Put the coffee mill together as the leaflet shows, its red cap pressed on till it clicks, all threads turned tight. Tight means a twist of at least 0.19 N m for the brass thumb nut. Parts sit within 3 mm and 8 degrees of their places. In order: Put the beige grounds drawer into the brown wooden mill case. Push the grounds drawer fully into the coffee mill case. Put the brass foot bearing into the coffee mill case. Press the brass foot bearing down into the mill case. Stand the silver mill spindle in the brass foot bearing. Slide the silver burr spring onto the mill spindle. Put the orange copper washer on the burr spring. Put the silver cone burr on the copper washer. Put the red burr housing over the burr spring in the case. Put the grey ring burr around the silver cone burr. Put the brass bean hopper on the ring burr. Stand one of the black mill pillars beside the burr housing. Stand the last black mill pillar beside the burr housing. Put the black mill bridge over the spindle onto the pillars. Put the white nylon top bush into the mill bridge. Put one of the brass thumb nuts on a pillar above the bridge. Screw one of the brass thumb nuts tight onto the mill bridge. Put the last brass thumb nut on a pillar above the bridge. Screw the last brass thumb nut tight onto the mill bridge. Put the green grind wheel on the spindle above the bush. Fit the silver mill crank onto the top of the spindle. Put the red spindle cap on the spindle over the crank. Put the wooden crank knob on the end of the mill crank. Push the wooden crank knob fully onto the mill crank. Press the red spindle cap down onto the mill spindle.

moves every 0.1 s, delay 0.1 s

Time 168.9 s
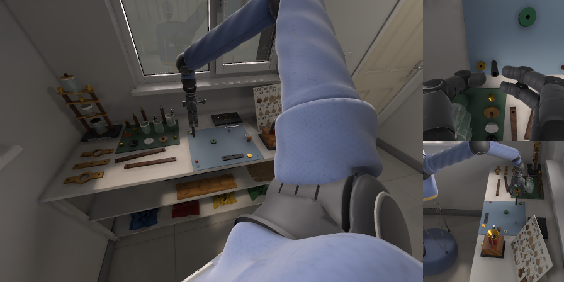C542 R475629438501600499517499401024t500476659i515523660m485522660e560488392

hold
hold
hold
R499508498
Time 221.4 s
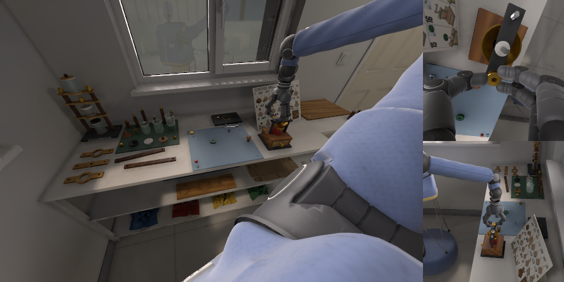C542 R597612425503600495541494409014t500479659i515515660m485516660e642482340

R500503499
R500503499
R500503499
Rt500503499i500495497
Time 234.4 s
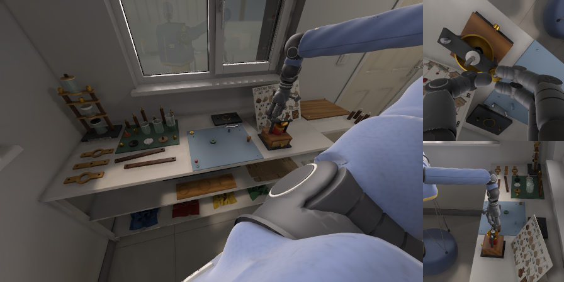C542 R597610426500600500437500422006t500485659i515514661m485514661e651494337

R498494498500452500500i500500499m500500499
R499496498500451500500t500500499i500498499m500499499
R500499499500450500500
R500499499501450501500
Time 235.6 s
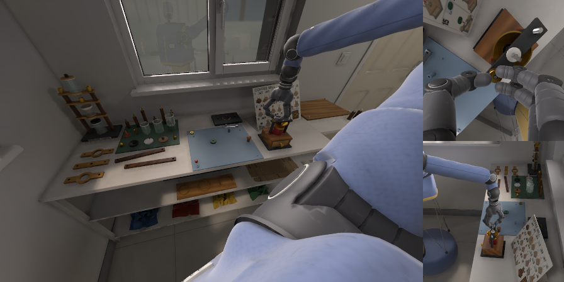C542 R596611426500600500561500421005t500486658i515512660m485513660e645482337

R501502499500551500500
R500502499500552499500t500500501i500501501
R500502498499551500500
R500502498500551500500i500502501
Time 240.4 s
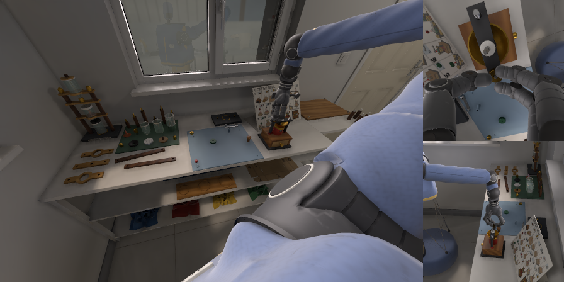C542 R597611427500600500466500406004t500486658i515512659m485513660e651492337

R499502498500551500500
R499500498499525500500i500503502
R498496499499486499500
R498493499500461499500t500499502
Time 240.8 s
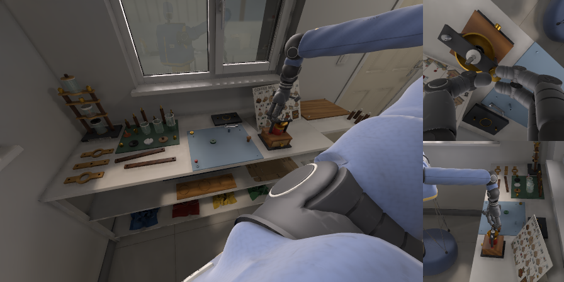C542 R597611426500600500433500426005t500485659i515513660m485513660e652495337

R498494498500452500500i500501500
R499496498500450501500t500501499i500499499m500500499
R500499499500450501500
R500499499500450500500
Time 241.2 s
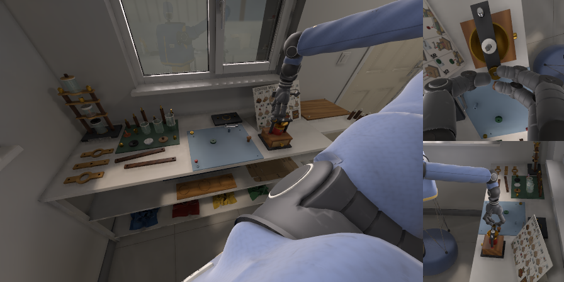C542 R596610426500600499507499400006t500485659i515514661m485513660e648488337

R499498498501450500500
R499498498501451501500
R500499498500453501500
R500502499500469500500
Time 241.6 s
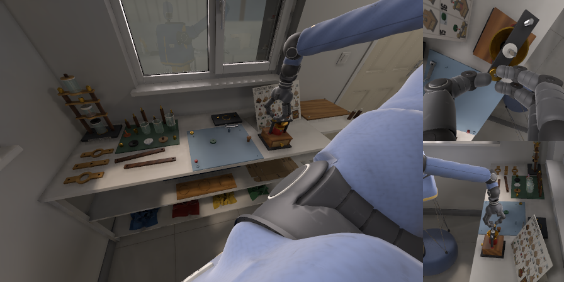C542 R596610426500600500572500430006t500485659i515513660m485513660e643481336

R500506499500490500500
R500505499501517500500
R501503498501538500500
R501502499500549500500
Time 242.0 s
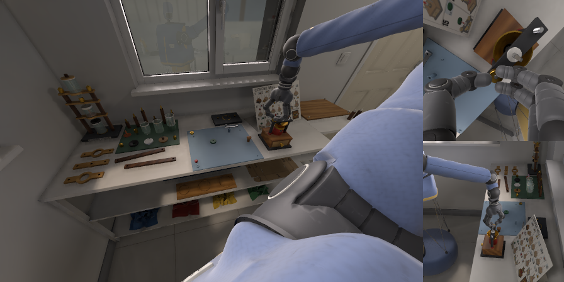C542 R596611427500600500559500419004t500486658i515512659m485513659e645483337

R501502499500551500500m500500501
R500502499500551500500
R500502498500551500500t500499502
R499502498500551500500i500502502m500500502
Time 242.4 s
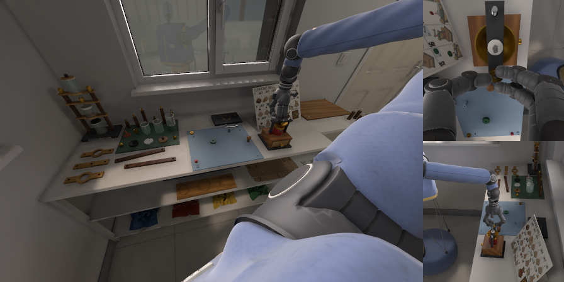C542 R597611427500600500489500401004t500486658i515512659m485513659e649490337

R499502498499551500500
R499502498499552500500t500498502
R500502498500543499500
R500502497500524499500i500503502
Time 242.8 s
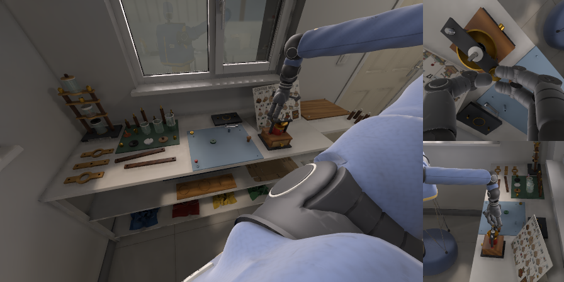C542 R597611427500600500427500431004t500486658i515512659m485513661e653496338

R499502497500508500500m500500499
R499502498
hold
R499500498500493500500t500498503i500504503
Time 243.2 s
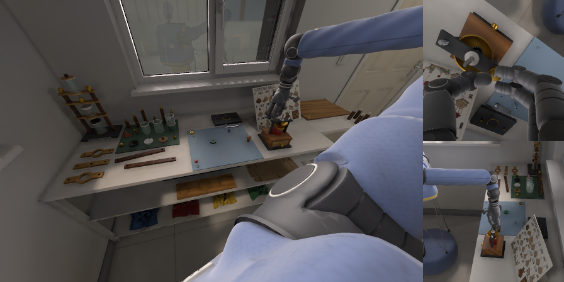C542 R597611427500600500423500436004t500486658i515512659m485513660e653497338

R499497498500475500500
R499493498500459500500
R499494498500452500500
R499496498500451500500t500500499i500499499
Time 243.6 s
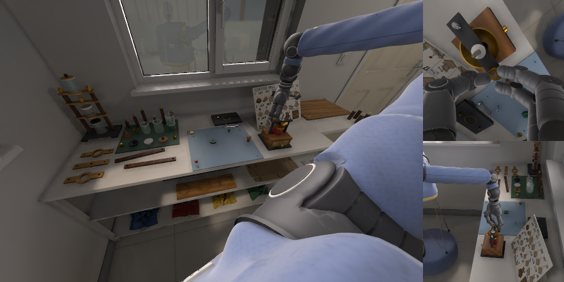C542 R596610426500600500465500406008t500484661i515515662m485513660e650491337

R499499499500450500500t500501498i500498498
R499499499500450501500
R499499499500451501500t500501499
R500498498501451501500
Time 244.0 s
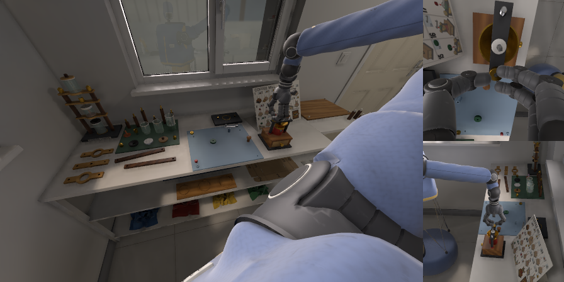C542 R596610426500600500538499407006t500485659i515514660m485513660e646485337

R500498498501451500500
R500500498500464500500
R499505498500483500500
R500506499500509500500
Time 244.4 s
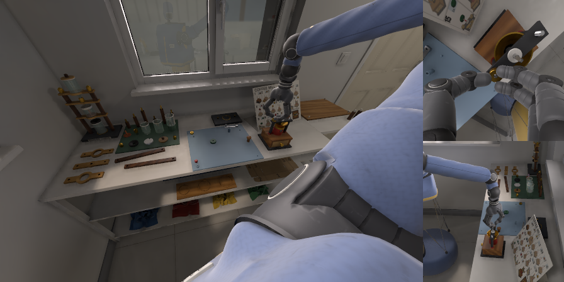C542 R596611426501600500578499438005t500485658i515514660m485513660e643480337

R501503499500533500500
R501503499500547500500
R500502499501550500500
R500502499500550500500m500500501
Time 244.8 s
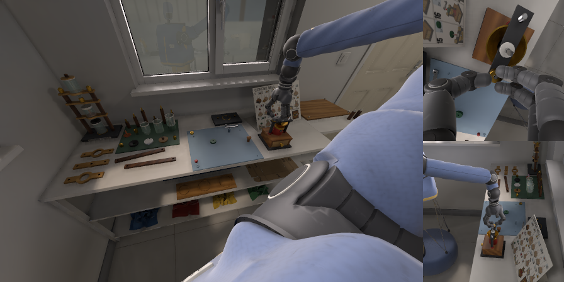C542 R597611427500600500532500405004t500486658i515513659m485513659e647486337

R500502498500552500500t500499501
R500502498500552500500t500499502i500501502
R499502498500551500500m500501502
R499502498499551500500m500501502
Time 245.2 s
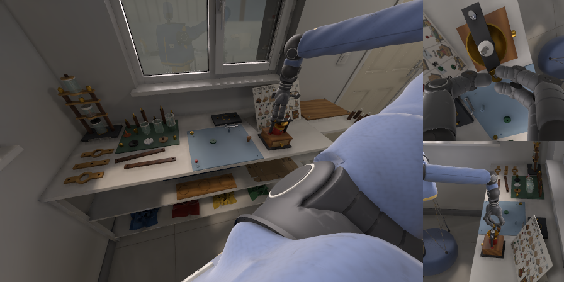C542 R597611427500600501459500409004t500486658i515512659m485513659e651493337

R499502498499545500500t500499502i500502502
R499498498500510499500i500503502
R498494498500473499500
R498493498500456500500
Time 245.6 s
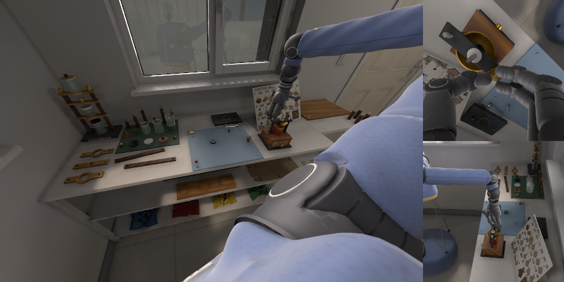C542 R596611426501600500444500417006t500485660i515514661m485513661e651494337

R499495498500451501500i500500499m500500499
R500498498500450500500t500500499i500499499
R500499499500450500500
R499499499500450501500
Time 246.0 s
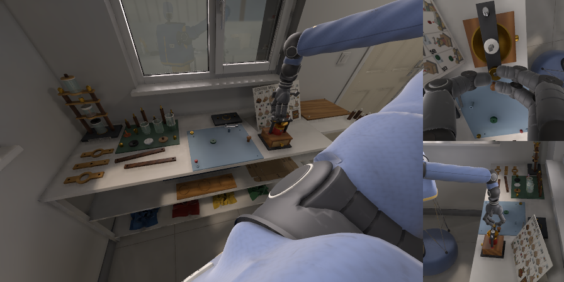C542 R596610426501600500514499401006t500485659i515514660m485513660e648487337

R499498499500450501500
R499498498501451500500
R499500498501459500500
R500504498500478501500
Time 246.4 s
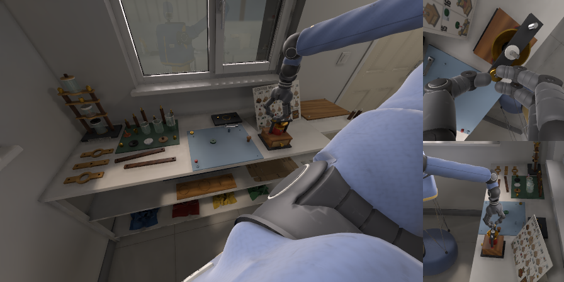C542 R596610426501600500570499429006t500485659i515513660m485513660e644482337

R501506499500501501500
R501504499501526500500
R501503499500543500500
R501503499500550500500t500500501m500500501
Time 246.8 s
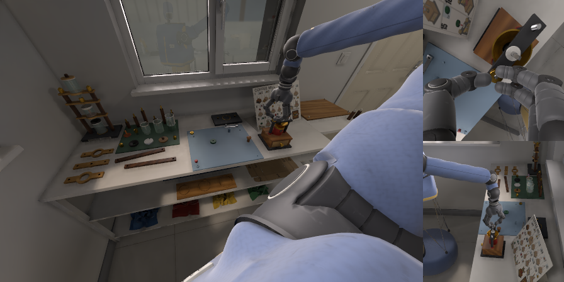C542 R596611427500600500553500415005t500485658i515512659m485513659e646484337

R500502499500551500500
R499502499500552500500
R500502498499551499500
R500502498499550499500t500499502i500502502
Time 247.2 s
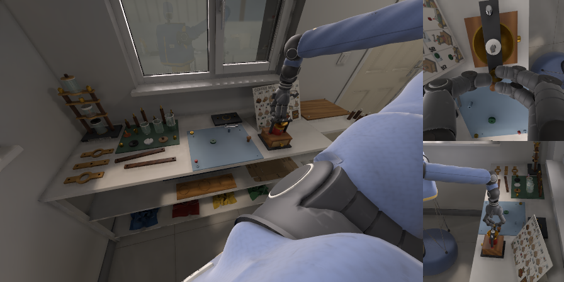C542 R597611427500600500482500402004t500486658i515512659m485513659e650491338

R499502498500551500500m500500502
R499502498500550500500i500503502
R499500498500523500500
R499495498500483500500m500500499
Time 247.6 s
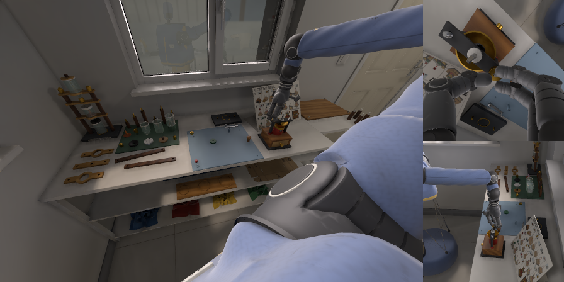C542 R597611427500600500431500428004t500486658i515512660m485513661e652496338

R498493498500459500500
R498495498500452500500
R499498498500450500500t500500499i500499499
R500499499500451500500
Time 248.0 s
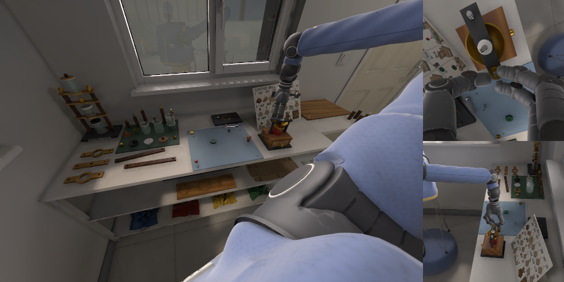C542 R596610427500600500490500401006t500485659i515514661m485513660e649490337

R500498499500450500500
R499498498501451501500
R499498498501450501500
R500499498500454500500
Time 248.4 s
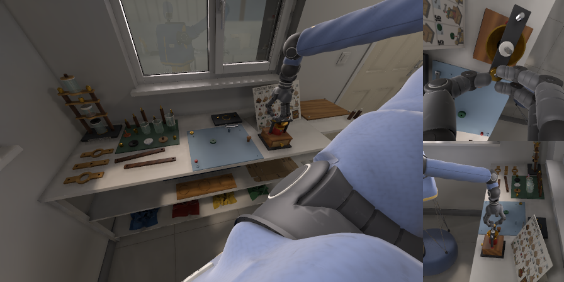C542 R596610426500600500560500420005t500485659i515514660m485513660e645483336

R500502498500471500500
R499506499500493500500
R501505499500519500500
R501503499501540500500
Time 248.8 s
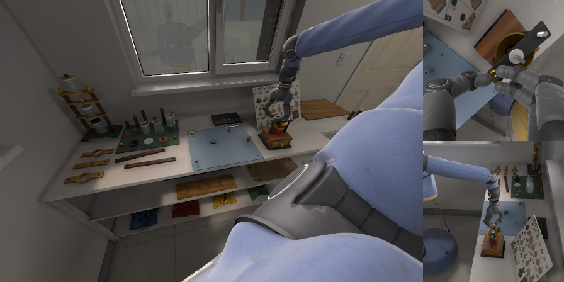C542 R596611427501600500571499430005t500486658i515513659m485513659e644482338

R501503499501549500500i500500501
R500502499500550500500m500500501
R499502499499552500500t500500502
R500502498500552500500t500499502m500500502
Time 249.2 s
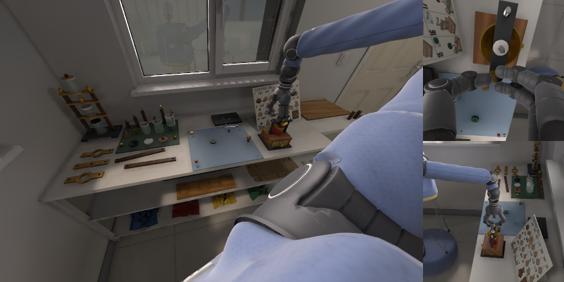C542 R596611427500600500506500400004t500486658i515512659m485513659e648489338

R500502498500551500500i500502502
R500502498500551500500m500501502
R500503498499551499500
R499501498499533500500i500503502
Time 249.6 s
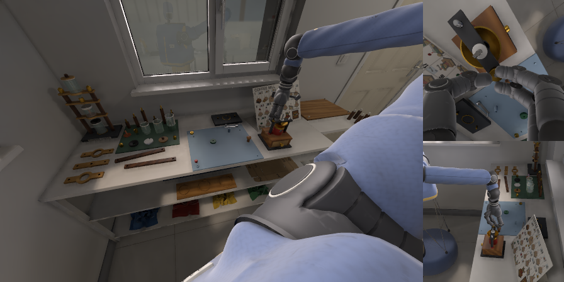C542 R597611427500600500436500423004t500486658i515512660m485512660e652496338

R498497498500494500500t500499502
R498493498500465500500t500499502
R498494498500454500500m500500499
R499497498500451500500t500500499i500499499
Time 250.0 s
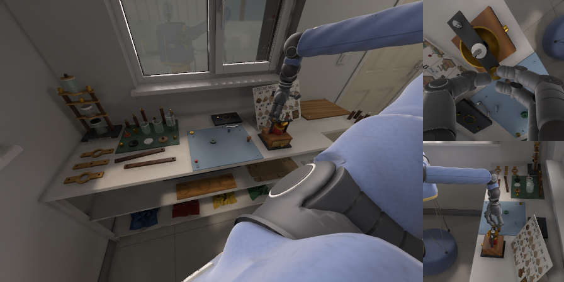C542 R596610427500600500466500406007t500485660i515514661m485513661e650492337

R500499498501450500500
R500499499501450501500
R499499499500450501500
R499498499500450500500
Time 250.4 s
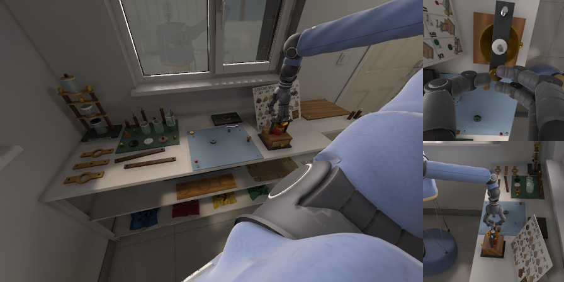C542 R596610427500600500540500408006t500485659i515513660m485513660e646485337

R499498498500452500500
R500501498501465500500
R500505498
R500505498500512501500
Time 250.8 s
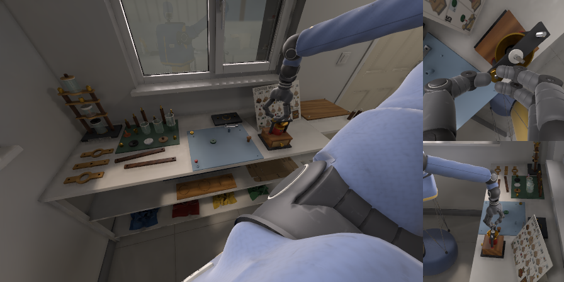C542 R596611427501600500579500438005t500485658i515513660m485513660e643481337

R501503499500535501500
R501503499500547500500t500500501
R500503499500551499500m500500501
R500503499500551500500
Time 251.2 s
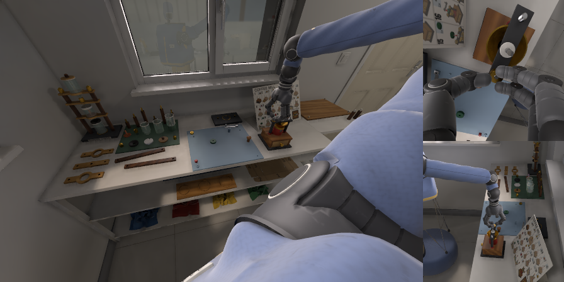C542 R596611427500600500530500404005t500486658i515512659m485513659e647487337

R499503498500551500500i500501501
R499503498499550500500
R499503498499551500500i500501502
R499503498500552499500t500500502m500500502
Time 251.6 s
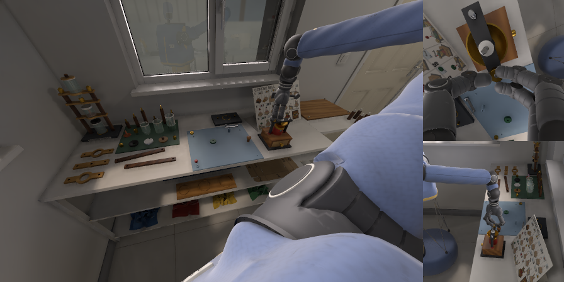C542 R597612427500600500466500406004t500486658i515512659m485513659e650492338

R499503498500547499500i500502502
R498503498500529500500
Rm500500499
Ri500504503
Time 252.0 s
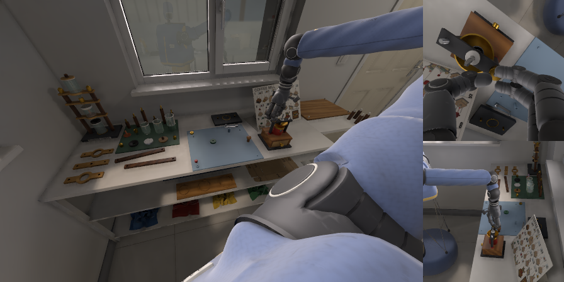C542 R597612427500600501423501436004t500486658i515511659m485513661e653497338

Rt500499502
R498502497499496500500i500505503
R498498498499479500500
R499494498500462500500t500499502
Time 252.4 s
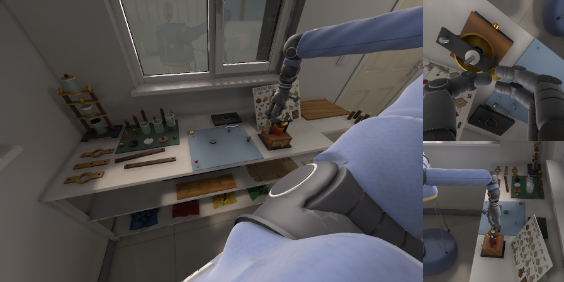C542 R596611427500600500432500426005t500486659i515513660m485513660e652496338

R499494498501453500500t500499502
R499496498500451501500t500500499i500501500
R499498498500451501500i500498499
R499499499500450501500i500497498
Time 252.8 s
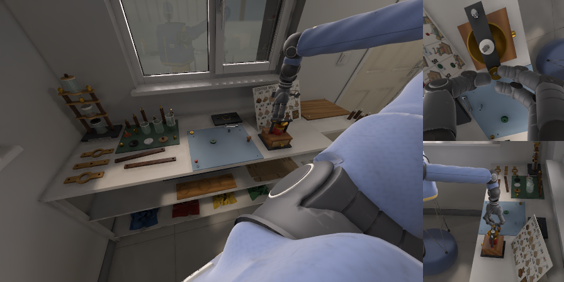C542 R596610427500600500497500400007t500485659i515515661m485513660e649489337

R499499498500449500500
R499498499501451500500
R499498499501451501500
R500500498500460501500
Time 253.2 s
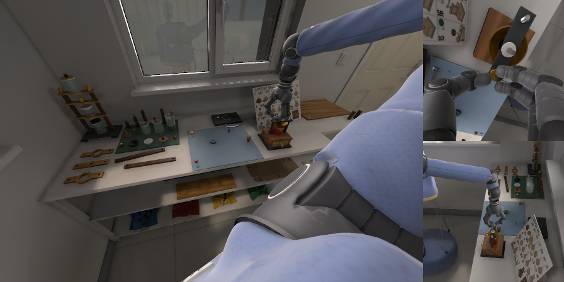C542 R596610427500600500566500425005t500485659i515513660m485513660e644483337

R501504498500479500500
R500506499501504500500
R500504499501528500500
R501503499500544500500
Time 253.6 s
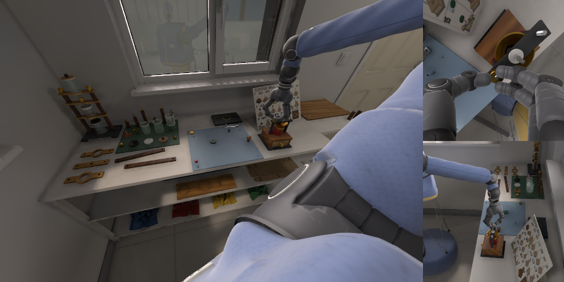C542 R596612427500600500566500425005t500485659i515512659m485513659e645483337

R500502499500550500500
R499502499500551500500t500501500i500502502m500500502
R499502498500551500500
R499502498500551500500i500503503m500501503
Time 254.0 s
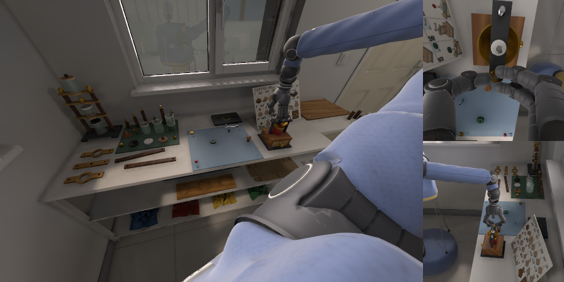C542 R597612427500600500498500400004t500485659i515511659m485512659e649490337

R499502498500551500500
R498502498500551500500m500502503
R498502498500548499500i500504503m500503503
R498499498499518499500i500504503
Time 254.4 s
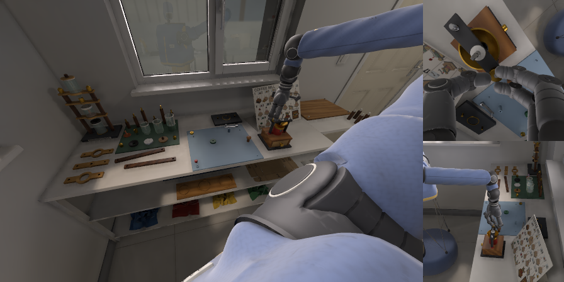C542 R597612427500600500432500427006t500484660i515511659m485512661e652496338

R497495499500479500500i500504504m500502501
R497493499500458500500t500503498i500504504m500500499
R498494498500452500500i500503502
R500498498500451500500t500500499i500499499m500499499
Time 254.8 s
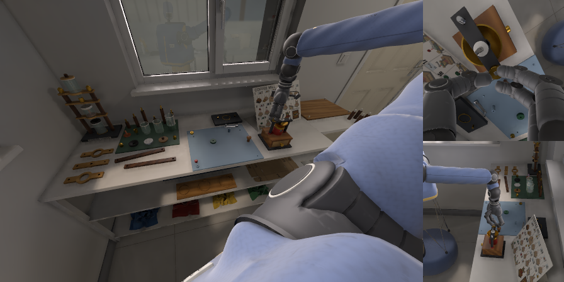C542 R596610427501600500474500404006t500486658i515515663m485514661e650492338

R501499498500450501500t500499500i500498497
R500499498500450501500t500499501i500498498
R499498499501450501500
R499498499501450500500
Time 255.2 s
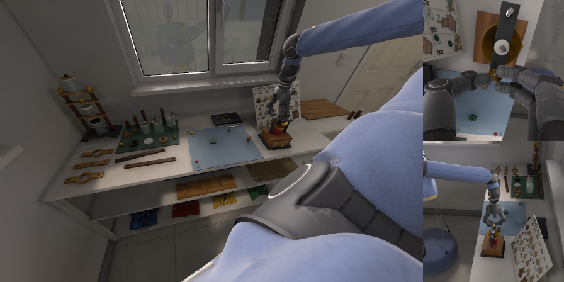C542 R596610427500600500546500411006t500485659i515514660m485513661e646485337

R499499498500455500500
R500503498500474500500
R500506499501496501500
R501505499501521501500
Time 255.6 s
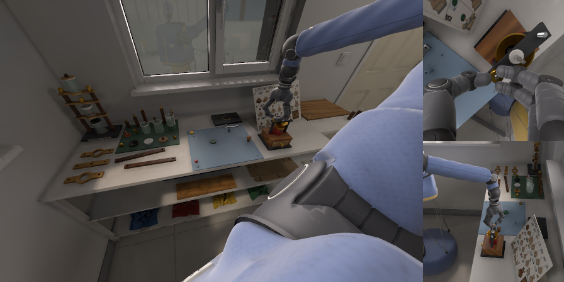C542 R596611427500600500577500436006t500485659i515513660m485513660e644482337

R500503499500541500500
R500503499500549500500
R499503499500551500500t500501499
R499503499500552500500
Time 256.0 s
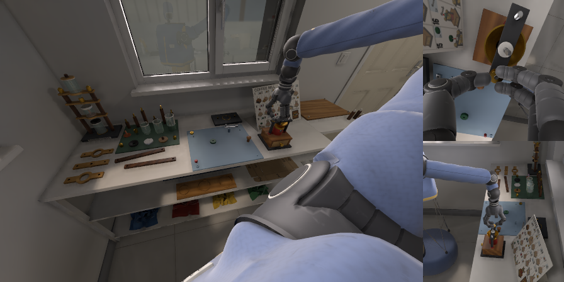C542 R596612427500600500523500403005t500485659i515512659m485513659e648488337

R499502499500552500500
R499502498500551500500i500502502m500501502
R499502498500550500500t500502500i500503503
R498502498499551499500m500501503
